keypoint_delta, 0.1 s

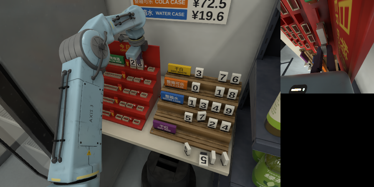R -51 470 726, 4 100 7, 40 -8 91, 11. Base. Camera 678, -7 69 72, 99 11 0

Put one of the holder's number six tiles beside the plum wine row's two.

R500501500496501491504499509
